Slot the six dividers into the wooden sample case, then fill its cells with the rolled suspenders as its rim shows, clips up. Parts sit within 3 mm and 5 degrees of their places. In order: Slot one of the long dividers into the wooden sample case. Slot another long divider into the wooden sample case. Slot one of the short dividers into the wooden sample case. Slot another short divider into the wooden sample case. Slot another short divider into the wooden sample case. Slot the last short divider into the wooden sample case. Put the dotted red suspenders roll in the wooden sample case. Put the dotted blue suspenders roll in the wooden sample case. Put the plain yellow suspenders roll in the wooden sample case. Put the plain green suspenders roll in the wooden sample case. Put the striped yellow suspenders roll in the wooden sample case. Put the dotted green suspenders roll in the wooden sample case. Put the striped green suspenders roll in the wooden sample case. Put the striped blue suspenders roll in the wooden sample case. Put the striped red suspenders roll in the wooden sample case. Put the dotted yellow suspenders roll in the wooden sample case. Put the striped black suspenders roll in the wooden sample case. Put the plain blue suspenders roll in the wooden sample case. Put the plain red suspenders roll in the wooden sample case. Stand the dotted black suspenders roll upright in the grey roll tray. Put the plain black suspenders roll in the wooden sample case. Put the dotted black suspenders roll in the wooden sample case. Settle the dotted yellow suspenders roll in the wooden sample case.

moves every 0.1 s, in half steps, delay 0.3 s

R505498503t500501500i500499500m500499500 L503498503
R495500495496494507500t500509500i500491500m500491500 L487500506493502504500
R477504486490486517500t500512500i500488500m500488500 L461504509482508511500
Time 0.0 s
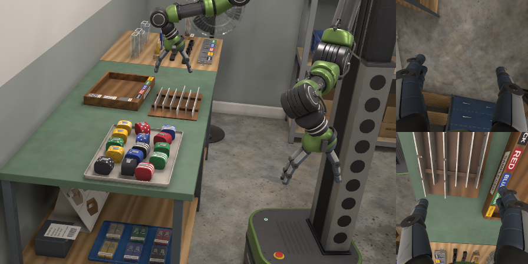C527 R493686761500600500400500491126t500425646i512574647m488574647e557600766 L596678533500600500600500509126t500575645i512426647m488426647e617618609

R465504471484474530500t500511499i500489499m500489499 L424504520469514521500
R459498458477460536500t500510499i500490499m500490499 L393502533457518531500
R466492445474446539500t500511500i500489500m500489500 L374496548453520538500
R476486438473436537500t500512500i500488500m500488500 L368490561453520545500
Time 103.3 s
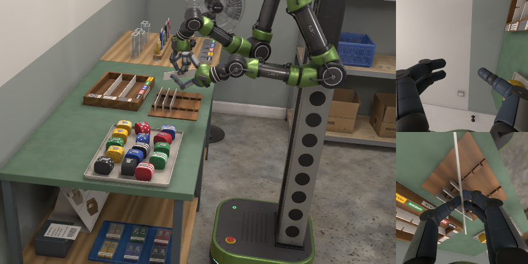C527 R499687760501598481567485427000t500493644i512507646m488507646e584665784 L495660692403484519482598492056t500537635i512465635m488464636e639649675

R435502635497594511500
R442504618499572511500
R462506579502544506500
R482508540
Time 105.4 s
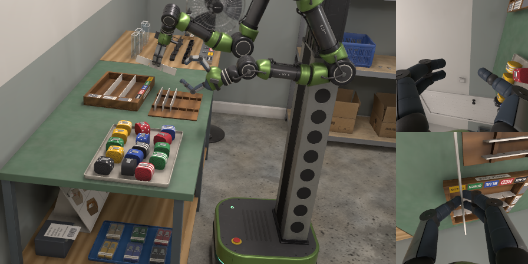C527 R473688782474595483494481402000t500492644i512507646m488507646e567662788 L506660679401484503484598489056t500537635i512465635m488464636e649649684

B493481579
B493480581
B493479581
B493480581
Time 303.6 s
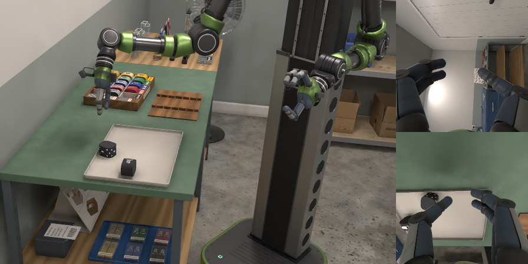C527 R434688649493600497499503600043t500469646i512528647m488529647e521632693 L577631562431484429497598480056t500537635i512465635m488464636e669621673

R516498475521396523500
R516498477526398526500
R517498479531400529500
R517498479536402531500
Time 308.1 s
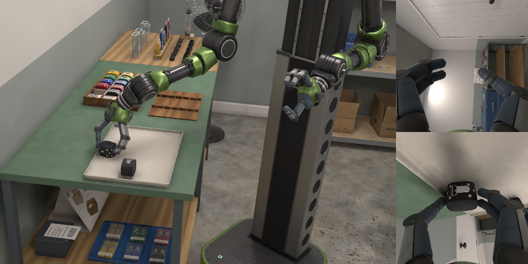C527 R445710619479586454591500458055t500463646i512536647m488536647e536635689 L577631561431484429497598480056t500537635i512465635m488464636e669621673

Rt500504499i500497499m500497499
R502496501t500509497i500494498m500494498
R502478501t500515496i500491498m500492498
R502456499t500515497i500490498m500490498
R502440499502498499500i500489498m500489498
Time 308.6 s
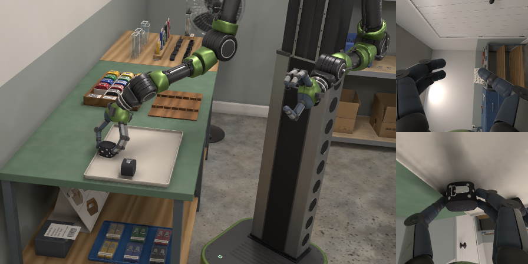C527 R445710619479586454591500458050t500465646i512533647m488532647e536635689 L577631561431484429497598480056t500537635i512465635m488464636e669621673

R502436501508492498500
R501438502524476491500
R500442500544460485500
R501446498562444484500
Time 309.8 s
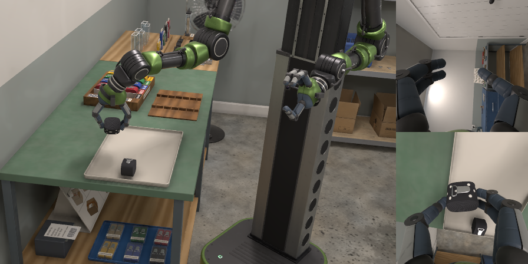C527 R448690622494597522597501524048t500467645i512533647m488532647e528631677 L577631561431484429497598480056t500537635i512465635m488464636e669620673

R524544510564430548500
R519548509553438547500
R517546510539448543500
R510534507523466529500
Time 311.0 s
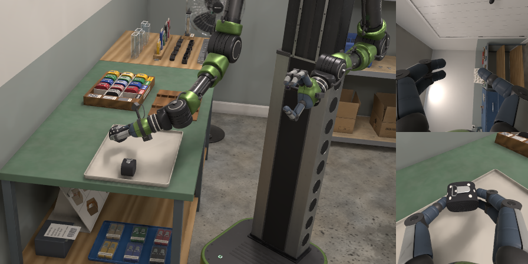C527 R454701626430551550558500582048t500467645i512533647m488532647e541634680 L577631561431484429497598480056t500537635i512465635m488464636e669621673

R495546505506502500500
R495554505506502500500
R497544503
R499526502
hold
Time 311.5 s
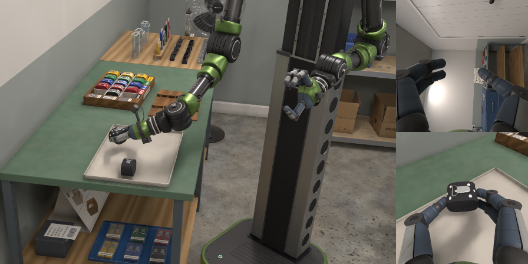C527 R454704626430550551558498581048t500467645i512533647m488532647e539633678 L577631562431484429497598480056t500537635i512465635m488464636e669621673

hold
R502498501
hold
hold
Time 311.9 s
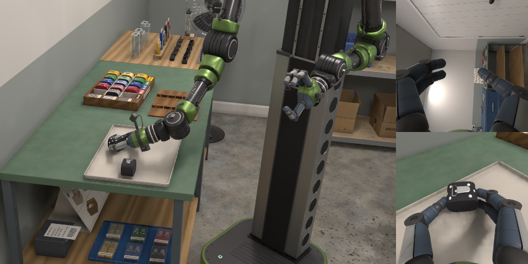C527 R453710626431549552559497581048t500467645i512533647m488532647e536632673 L577631561431484429497598481056t500537635i512465635m488464636e669620673

R500502500t500507499i500494499m500494499
Rt500501500i500499500m500499500
R501502502t500499500i500502500m500502500
R502500501t500498500i500503500m500503500
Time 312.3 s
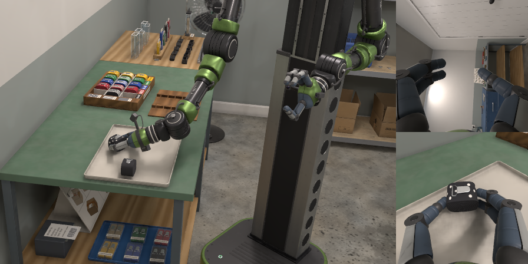C527 R453710626431549552559497581048t500467645i512533647m488532647e536631673 L577631561431484429497598480056t500537635i512465635m488464636e669621673

R508494498t500497500i500504500m500504500
R513488494t500494500i500505500m500505500
R521474486
R528462482i500502500
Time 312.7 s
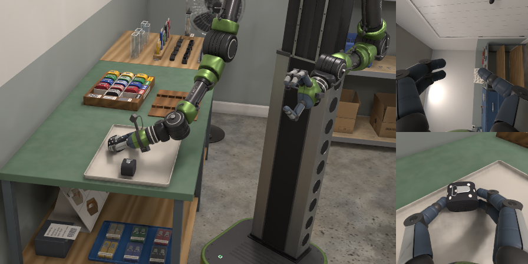C527 R453711626431549552559497581052t500465645i512535647m488534647e536631672 L577631561431484429497598480056t500537635i512465635m488464636e669620673

R530446481
R527440484
R518452491
hold
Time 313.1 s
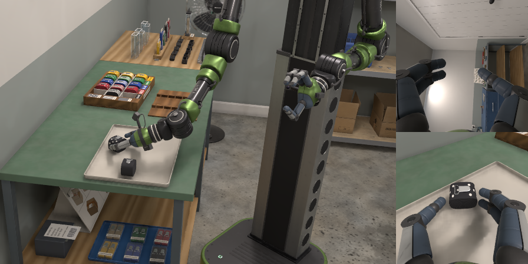C527 R456707624430549552559497581062t500460645i512539647m488539647e538632674 L577631561431484429497598480056t500537635i512465635m488464636e669621673

hold
hold
R500498500
hold
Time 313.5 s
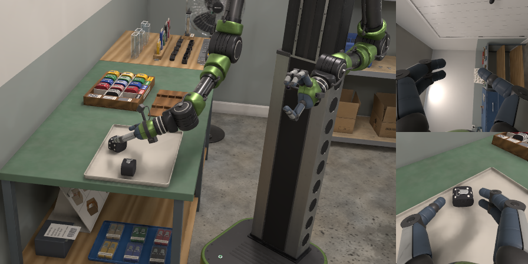C527 R459699622431550552559497581062t500460645i512539647m488539647e541634677 L578631561431484429497598480056t500537635i512465635m488464636e669621673

hold
R503486489493512491500t500504500i500496500m500496500
R505474474484524482500t500505500i500495500m500495500
R505470453470542469500t500505500i500495500m500495500
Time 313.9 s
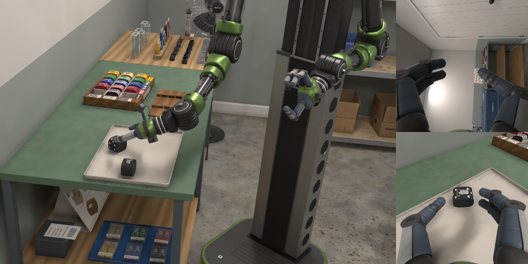C527 R459699622431549552559497581062t500460645i512539647m488539647e541634677 L577631561431484429497598480056t500537635i512465635m488464636e669621673

R508474440460556462500t500505500i500495500m500495500
R510482433449566459500t500502500i500498500m500498500
R510486433443570460500t500506499i500495499m500495499
R511490437436570466500t500502500i500498500m500498500
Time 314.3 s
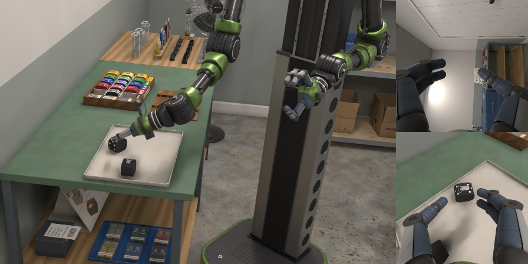C527 R460696617446562556570498571053t500464645i512535647m488535647e539632673 L577631562431484429497598480056t500537635i512465635m488464636e669621673

R510494441434570473500t500506499i500495499m500495499
R512500440432570480500t500499500i500500501m500500501
R513504438432570486500i500501500m500501500
R513512438438562495500i500501500
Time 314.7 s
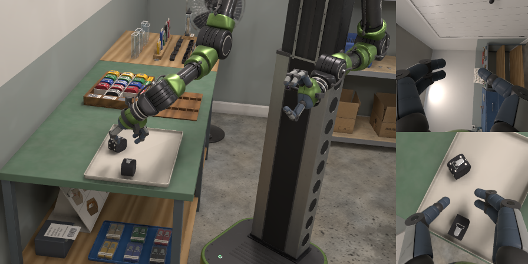C527 R463695605483588544593499538045t500469645i512531646m488531646e530625661 L577631561431484429497598481056t500537635i512465635m488464636e669620673

R513516442450552500500t500499501
R510518462467532501500
R507514479484516501500
hold
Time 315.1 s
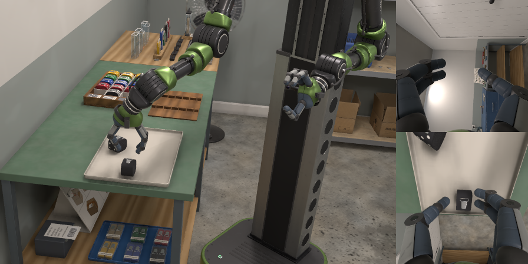C527 R465697593501599510600499500046t500468645i512531646m488531646e527624660 L577631562431484429497598480056t500537635i512465635m488464636e669620673

hold
R501500502
hold
hold
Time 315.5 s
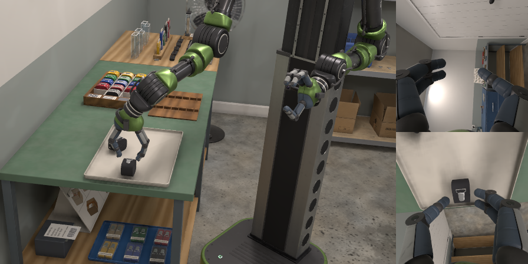C527 R466699589501600500599499489046t500468646i512531646m488531646e527624660 L577631561431484429497598480056t500537635i512465635m488464636e669620673

hold
R501496502
R501494502
R501496502
R501500502
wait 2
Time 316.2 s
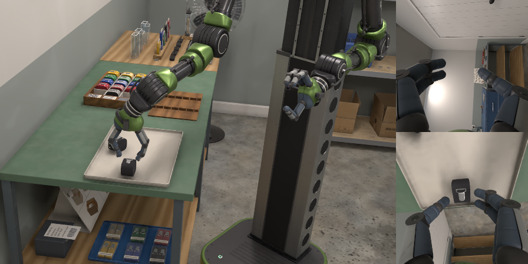C527 R466699589501600500599499489046t500468646i512531646m488531646e527624659 L577631561431484429497598480056t500537635i512465635m488464636e669620673

hold
R502496501
R502494501
R502496501
R501502502
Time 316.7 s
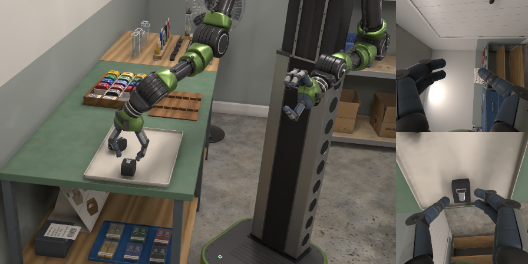C527 R466699589501600500599499489046t500468646i512531646m488531646e527623659 L577631561431484429497598480056t500537635i512465635m488464636e669620673

hold
hold
hold
hold
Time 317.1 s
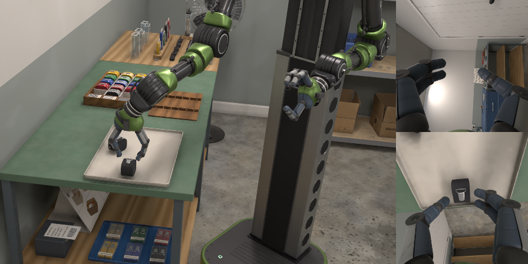C527 R466699589501600500599499490046t500468646i512531646m488531646e527624659 L577631561431484429497598480056t500537635i512465635m488464636e669620673

R501512502
R499524502
R499532502
R499530502
R501520502
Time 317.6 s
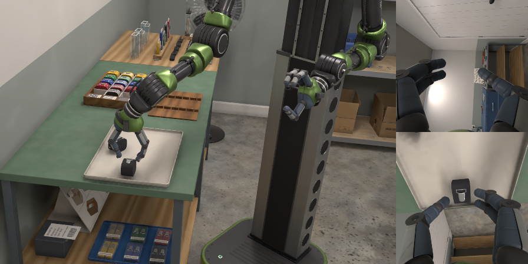C527 R466700589501600500599499490046t500468646i512531646m488531646e526623659 L577631561431484429497598480056t500537635i512465635m488464636e669620673

hold
hold
hold
R501500502t500505500i500496500m500496500
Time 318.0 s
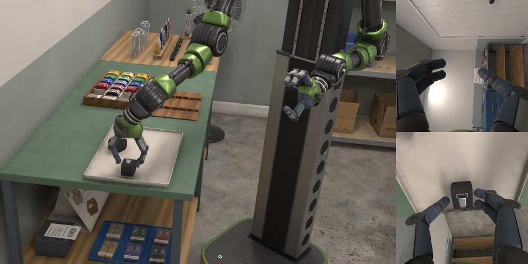C527 R466705589501600500599499489046t500468646i512531646m488531646e525622658 L577631561431484429497598480056t500537635i512465635m488464636e669620673

R501502502i500495500
Rt500506499m500495500
Rt500506499i500495500m500495500
Rt500505500i500495500m500495500
R502494501t500501500i500499500m500499500
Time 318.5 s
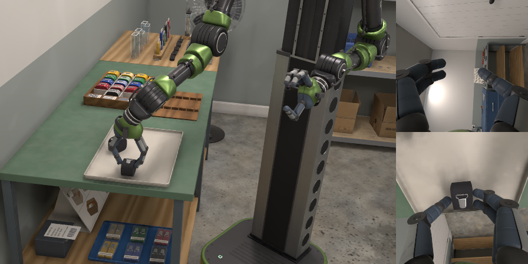C527 R466706589501600500599499490039t500472646i512527646m488528646e525622657 L577631561431484429497598480056t500537635i512465635m488464636e669620673

R502472501t500504499i500497499m500497499
R502446506498502501500t500508497i500494498m500495498
R498418523490518507500t500510497i500493498m500493498
R497404549481540512500
R494416587473566514500i500492498m500492498
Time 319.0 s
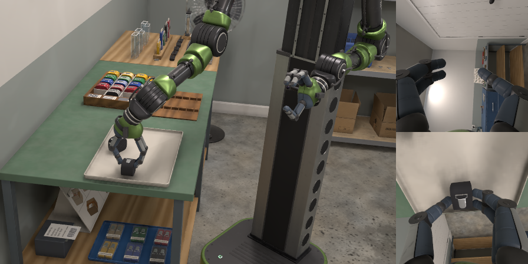C527 R466705589501600500599499489035t500474646i512526647m488526647e525622658 L577631561431484429497598480056t500537635i512465635m488464636e669620673

R490438617472586512500
R488466632471600508500
R486480631470606504500
R485490623470606502500
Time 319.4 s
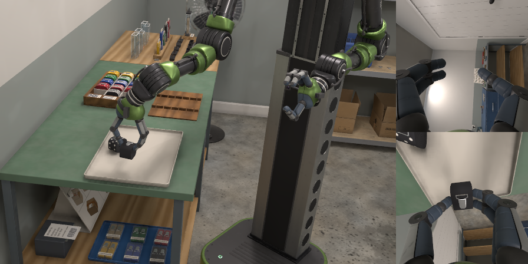C527 R465690595495599491596502471033t500475645i512525646m488526646e531629668 L577631561431484429497598480056t500537635i512465635m488464636e669620673

R487494616467606501500
R490496611465604502500
R492494609465602500500
R492494604462602498500
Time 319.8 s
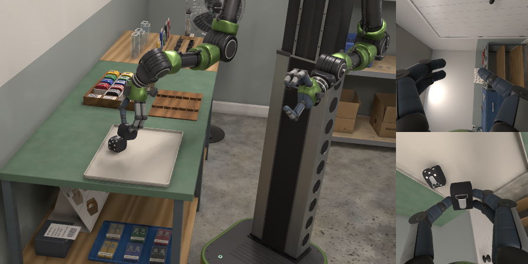C527 R462686617482596480563495423033t500475645i512525646m488526646e537634682 L577631562431484429497598480056t500537635i512465635m488464636e669621673

R492494602460600497500
R491496600457600496500
R491494598455600496500
R490496596457600494500
